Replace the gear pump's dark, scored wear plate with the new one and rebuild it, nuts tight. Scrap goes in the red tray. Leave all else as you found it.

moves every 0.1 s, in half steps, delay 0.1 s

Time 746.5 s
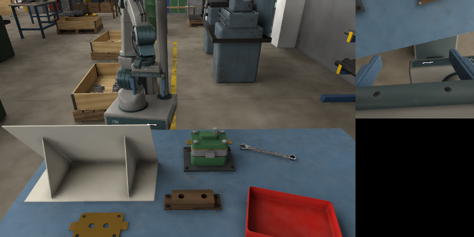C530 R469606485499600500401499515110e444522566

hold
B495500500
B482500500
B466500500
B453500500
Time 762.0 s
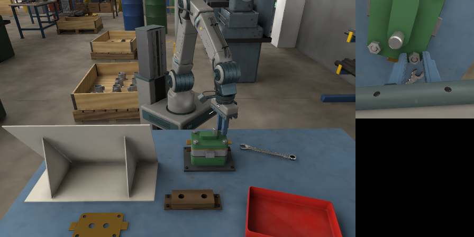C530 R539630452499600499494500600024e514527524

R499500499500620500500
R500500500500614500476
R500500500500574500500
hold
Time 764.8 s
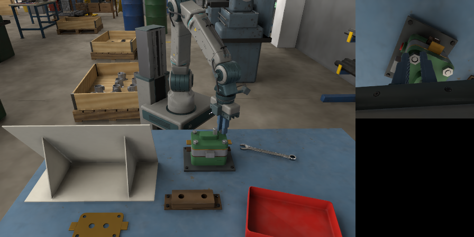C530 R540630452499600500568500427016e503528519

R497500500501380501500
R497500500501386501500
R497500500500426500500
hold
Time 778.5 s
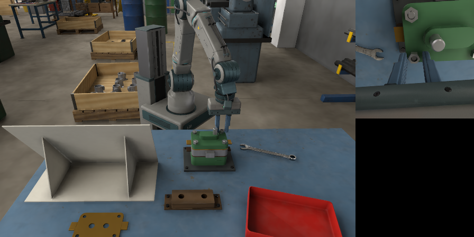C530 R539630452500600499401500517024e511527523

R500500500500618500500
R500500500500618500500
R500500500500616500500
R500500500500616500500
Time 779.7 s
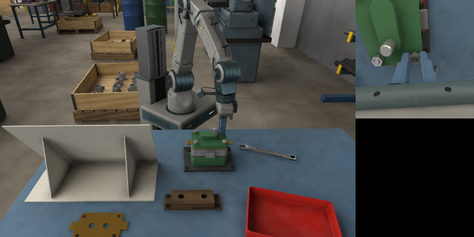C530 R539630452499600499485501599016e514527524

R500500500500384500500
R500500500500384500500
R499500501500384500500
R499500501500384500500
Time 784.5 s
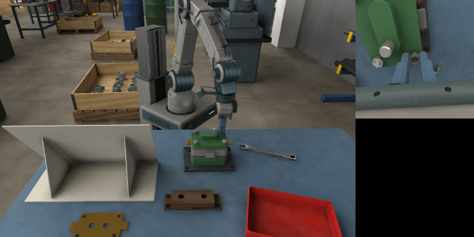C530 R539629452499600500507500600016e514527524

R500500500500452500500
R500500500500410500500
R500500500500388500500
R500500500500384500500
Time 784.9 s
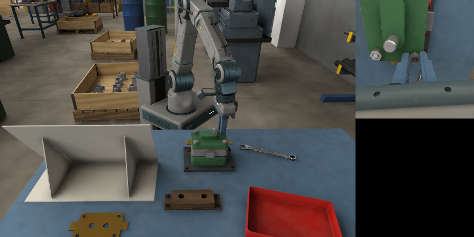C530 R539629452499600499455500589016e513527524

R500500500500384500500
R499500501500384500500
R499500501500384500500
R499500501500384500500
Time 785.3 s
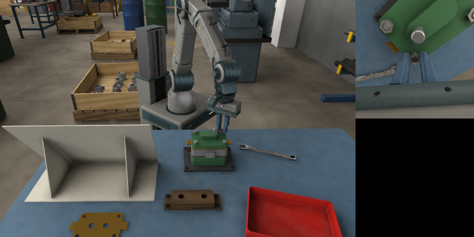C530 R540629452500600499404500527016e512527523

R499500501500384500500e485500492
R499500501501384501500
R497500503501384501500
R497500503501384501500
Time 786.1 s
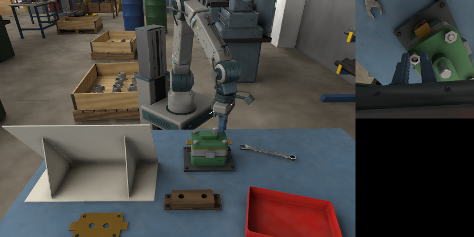C530 R540629452500600500474500404016e507527521

R496500502501384501500
R496500502501384501500e483504492
R496500502500384500500
R497500500500392500500
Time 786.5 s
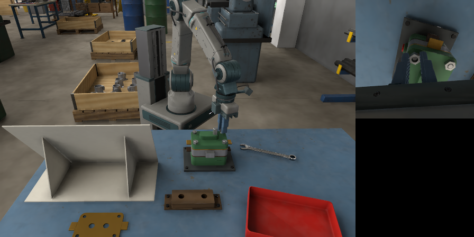C530 R540629452499600500554500416016e504528520

R497500500500430500500
R497500500500472500500
hold
hold
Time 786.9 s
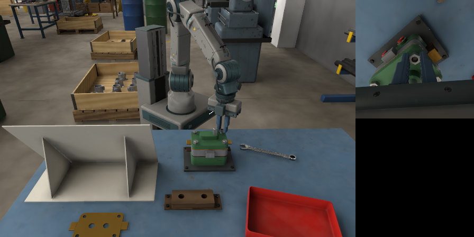C530 R540629452499600500584501445016e503528520

R497500500499502501510
R497500500499502501508
hold
hold
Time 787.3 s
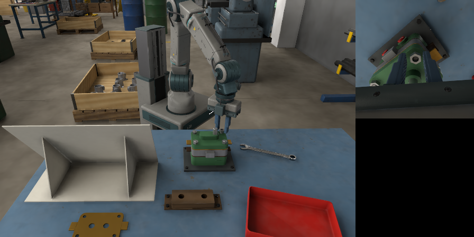C530 R539629452499600500583501445024e503528520

R500500500500508500500
R500500500500546500500
R500500500500588500500
R501500499500612500500
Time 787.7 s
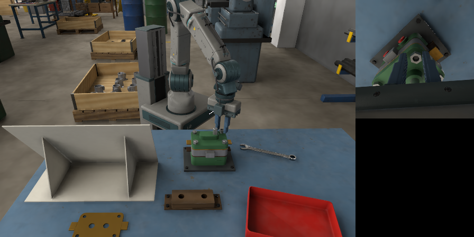C530 R539629452499600500569501428024e504527520

R500498500500616500500
R500498500500616500500
R500500500500616500500
R500500500500618500500
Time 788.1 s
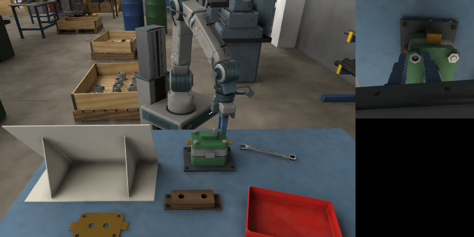C530 R539629452499600500483500401024e507527522

R500500500500618500500
R500500500500616500500
R500500500500616500500
R500500500500616500500e503498500
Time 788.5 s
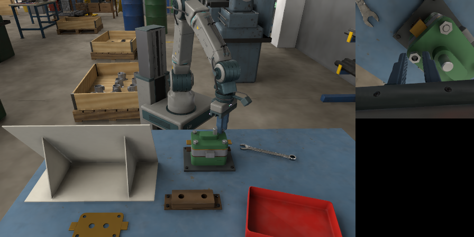C530 R539629452500600500421500438024e510527523

R500500500500616500500
R499500499500616500500
R500500500500616500500
R501500501500616500500
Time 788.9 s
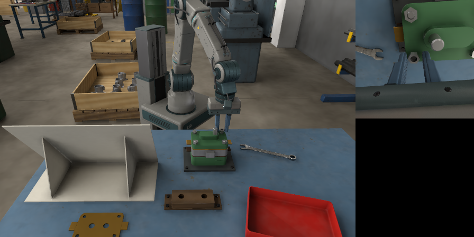C530 R539629452499600500401500517024e511526523

R500500500500616500500
R500500500500616500500
R500500500500616500500
R500500500500616500500
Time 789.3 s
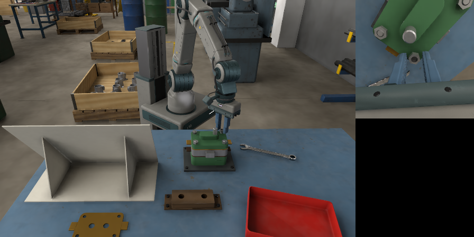C530 R539629452499600500456500590024e513526524

R500500500500610500476
R500500500500570500500
R500500500500528500500
hold
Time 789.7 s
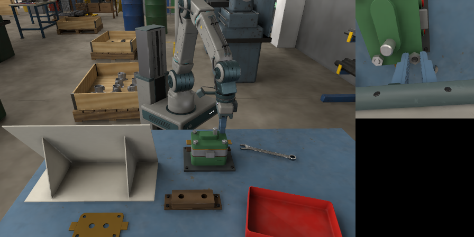C530 R539629452499600500506500600016e515526524

R500500500500492500500
R500500500500452500500
R500500500500410500500
R500500500500388500500
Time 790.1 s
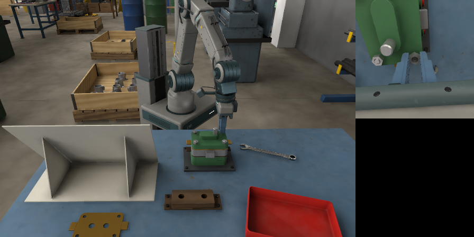C530 R539629452499600500485500599016e514526524

R500500500500386500500
R499500501500384500500
R499500501500384500500e483500495
R499500501500384500500
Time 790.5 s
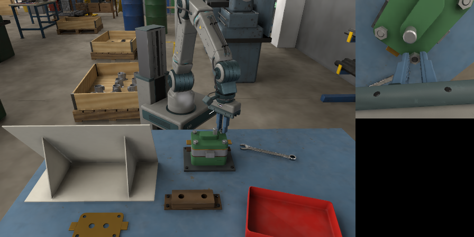C530 R540629452499600499417500555016e512526523

R499500501500384500500
R499500501500384500500
R499500501501384501500
R497500503501384501500
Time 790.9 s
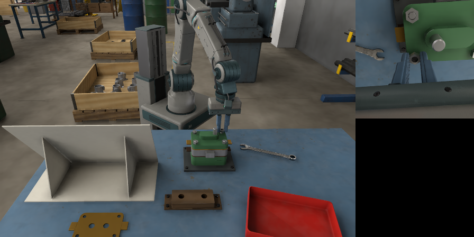C530 R540629452500600499406500466016e510527522

R497500503501384501500
R497500503501384501500
R497500503501384501500
R497498503500384500500
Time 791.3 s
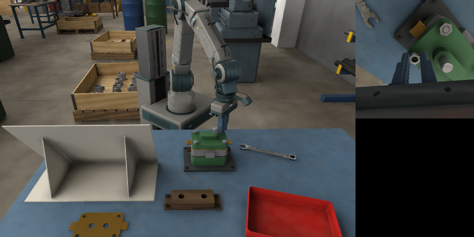C530 R540629452500600500453500412016e508527522

R496498502500384500500
R496496502501384501500
R496496502501384501500e483502495
R496494502500384500500
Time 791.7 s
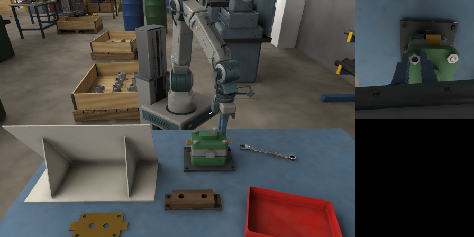C530 R540629452499600500534501406016e505527521

R497494500500392500500
R497496500500430500500
hold
R500500500500496500500
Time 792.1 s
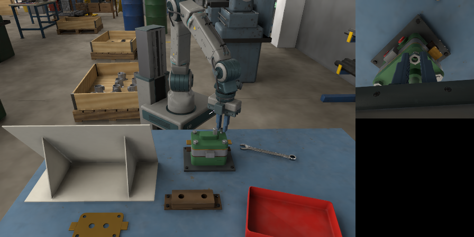C530 R539628452499600500582501443016e503527520

hold
R500494500
R497472497
R493448493
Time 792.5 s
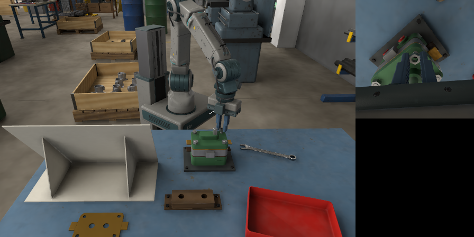C530 R539627452499600500582501443016e503527521

R474442482
R452452467500504500500
R424480456500522500500
R406506455500546500500
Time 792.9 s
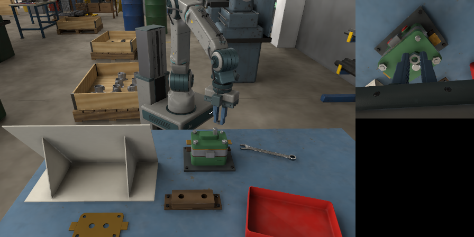C530 R530617446499600500579501439016e502526523

R403528467500578500500
R410540478499604501500
R420546490499616501500
R426548498500616500500
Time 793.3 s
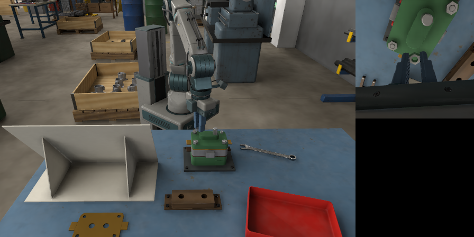C530 R511624442499600500523500403016e499528520

R430548506500616500500
R434550513500618500500e488504492
R439552517499618501500e488504492
R439556520500616500500
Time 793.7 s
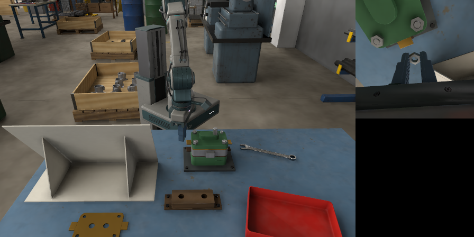C530 R498633443500600500451500413016e496528518

R443560524500616500500
R446566527500614500500
R456570525501594501500
R467570519500568500500
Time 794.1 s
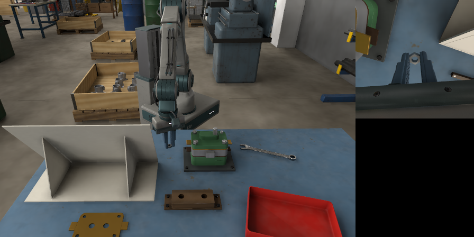C530 R486648449500600500402500482016e495530514

R483556509500538500500
R493536505
R499516501
hold
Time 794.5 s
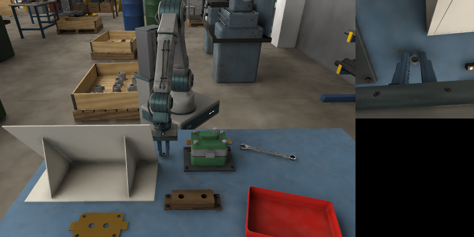C530 R484657451500600500400500499016e495533509

hold
R500502500500500500510
hold
hold
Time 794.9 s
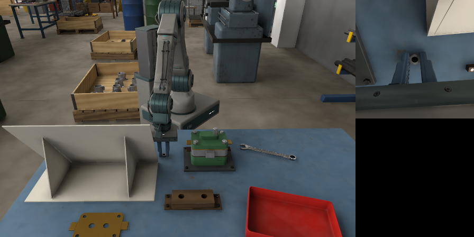C530 R484657451500600500400500499026e495533509

hold
hold
hold
R504474498500510500500
R510452495500524500500
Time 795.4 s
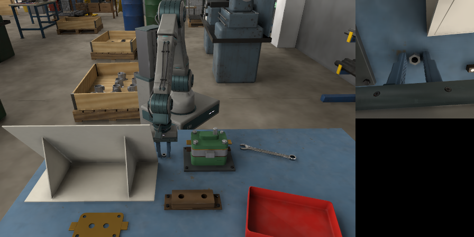C530 R484656450500600500400500502026e495532510

R519442491499558501500
R528446487500592500500
R535450483500610500500
R537454482500616500500
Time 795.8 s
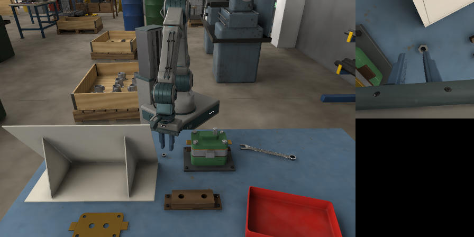C530 R489644448499600499417500556026e501529515

R540458482500618500500
R541460481499618499500
R543460479499616499500e520496507
R548456476501614499500e520498505
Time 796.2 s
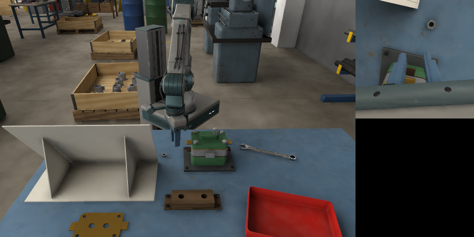C530 R498635444499600499486501599026e507528518

R558450472501608499500
R568446470500594500500
R562450473500558500500
R548462479
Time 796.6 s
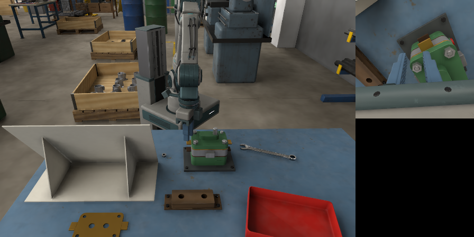C530 R510624438499600500548501588026e512529518

R526480486
hold
hold
hold
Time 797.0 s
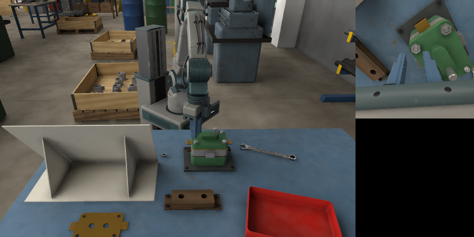C530 R513622436499600500549501587026e514529517

hold
R500522503
R499542504
R500546503
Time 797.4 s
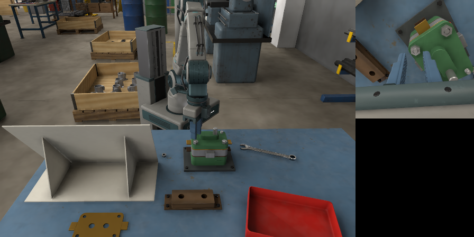C530 R513626437499600500549501587026e514530516

R499532501
R500518500
hold
R500500500
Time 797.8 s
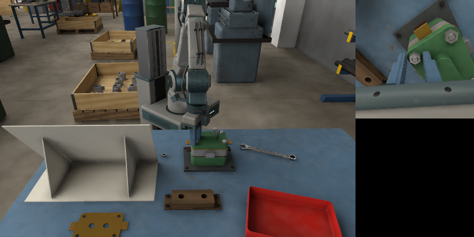C530 R513631437499600500549501587026e515530514

R499498501500502500474
hold
hold
hold
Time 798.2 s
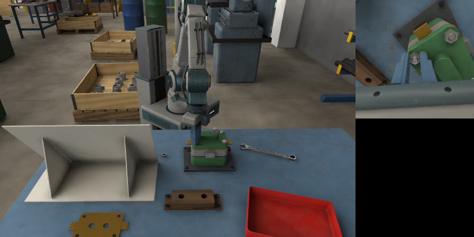C530 R513631437499600500549501587016e515530514

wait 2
R500500500500452500500
R501500499500402500500
R500500500500380500500
R500500500500380500500
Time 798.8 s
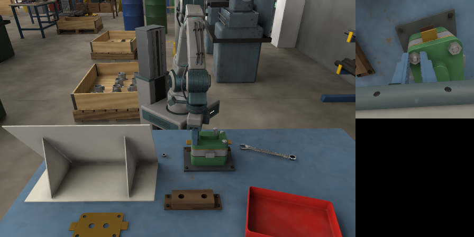C530 R513631437499600500497500600016e512530514

R500500500500378500500
R501500501500378500500
R501500501500380500500
R501500501500380500500
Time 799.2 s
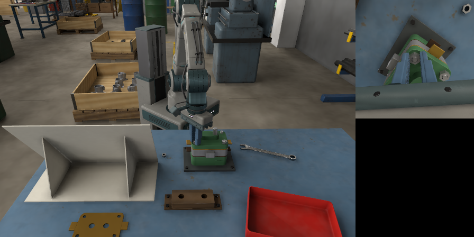C530 R513631436499600499422500562016e509530514

R500500503500378500500e476500497
R500500503500378500500
R500500503500380500500
R500500503501380501500
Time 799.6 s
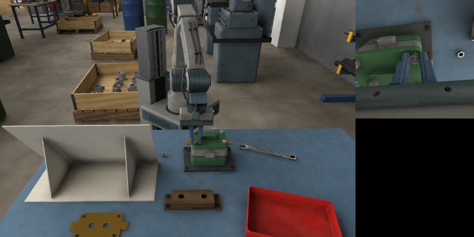C530 R514631436500600499402500480016e505530514

R500500503501378501500
R499500501501378501500
R499500501501380501500
R499500501501380501500
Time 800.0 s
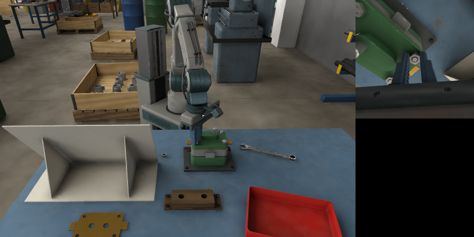C530 R514631436499600500452500412016e501530513

R499500501500378500500
R499500501500378500500
R499500501500380500500
R499500501500380500500e474504496
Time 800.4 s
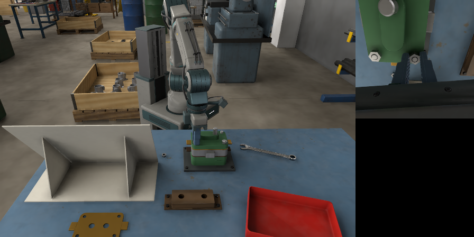C530 R514630437499600500537500407016e498531513

R499500501500378500500
R499500501500386500500
R499500501500428500500
R500500500500472500500
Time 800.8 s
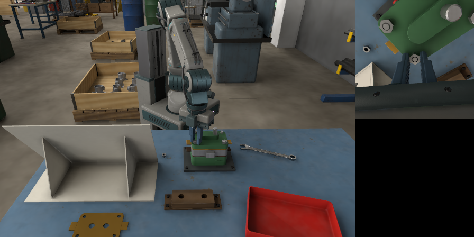C530 R514630437499600500590501456016e493531512

hold
hold
R499500499500500500510
R499500499500500500508
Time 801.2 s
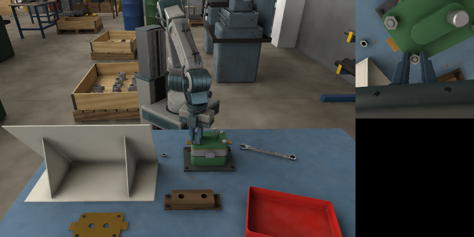C530 R513630437499600500591501458027e493531512

R500500500
hold
R500500500500510500500
R500500500500550500500
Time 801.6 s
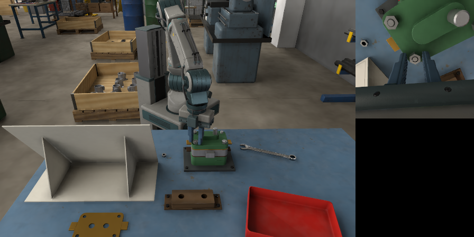C530 R513630437499600500590501456024e493531512

R500500500500592500500
R501500501500616500500
R500500500500620500500
R500500500500622500500
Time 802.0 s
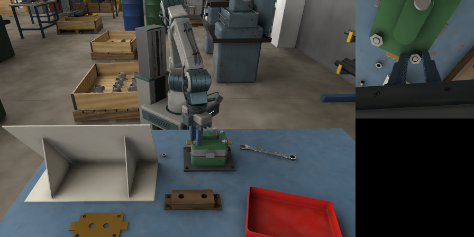C530 R513631437499600500536500407024e498531513

R500498500500622500500
R500500500500620500500
R500500500500620500500
R500500500500622500500
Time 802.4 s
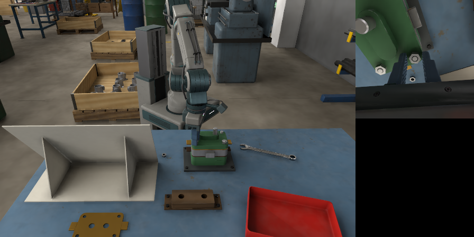C530 R513631437499600500452499412024e502530513

R500500500500622500500e510500501
R500500500500620500500
R500500500501620499500
R503500500501622499500
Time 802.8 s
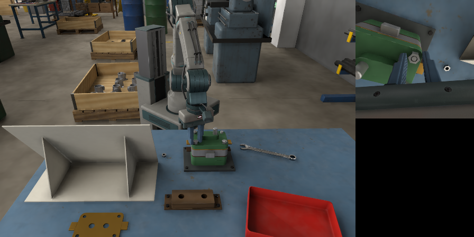C530 R513630437500600500402500480024e505530514

R500500500500622500500
R500500500500620500500
R500500500500620500500
R500500500500622500500
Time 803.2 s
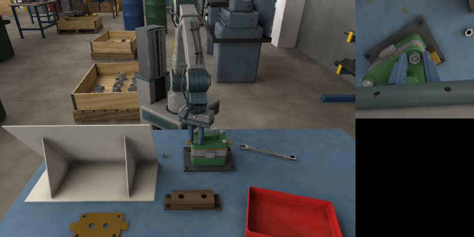C530 R513631437499600500429500571024e509530514

R500500500500622500500
R500500500500622500500
R500500500500620500500
R499500499500620500500
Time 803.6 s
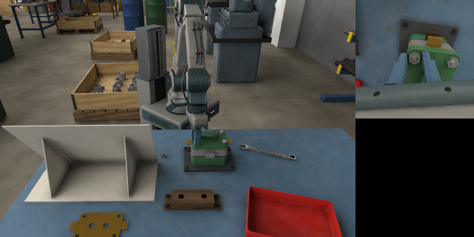C530 R513630437499600500509500600024e513530514

R499500501500622500500e511500502
R500500500500622500500
R500500500499612501476
R500500500499572501500
